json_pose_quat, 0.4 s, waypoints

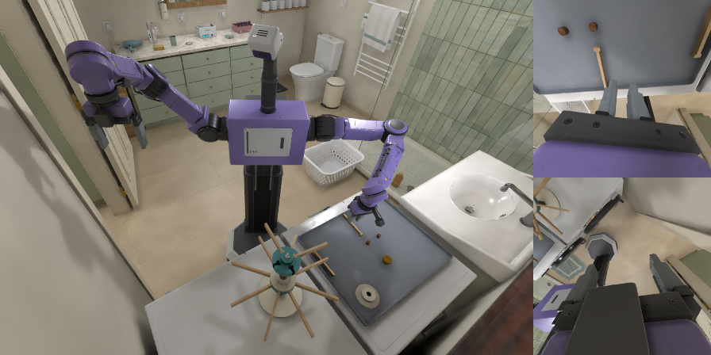R 431 -413 581, 0 0 -100, 0 -100 0, 94. L 370 363 141, -18 -4 -98, 20 -98 0, 22. Base. Camera 1013 -67 1022, -71 6 -70, 4 100 4
{"right": {"position": [0.431, -0.413, 0.581], "rotation": [0.001, -1.000, 0.000, 0.001], "gripper": 0.094}, "left": {"position": [0.370, 0.363, 0.141], "rotation": [0.011, 0.991, 0.101, -0.093], "gripper": 0.022}, "base": [0.000, 0.000, 0.000]}

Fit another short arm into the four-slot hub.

{"right": {"rotation": [0.001, -1.000, 0.000, 0.000]}, "left": {"position": [0.307, 0.405, 0.049], "rotation": [-0.001, 0.977, 0.215, -0.001]}}
